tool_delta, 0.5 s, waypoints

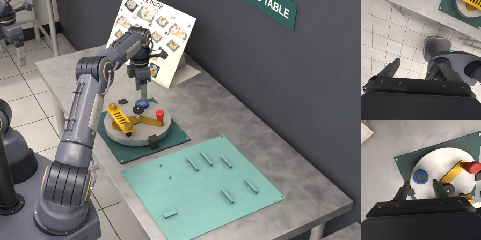R -134 1071 1599, 1 100 0, 32 0 -95, 62. L -538 864 1496, 0 100 0, 70 0 -72, 110. Base. Camera 1172, 0 60 80, 100 -1 0

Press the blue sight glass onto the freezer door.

R459508433500500500500 L500500500500500500500 B500500500
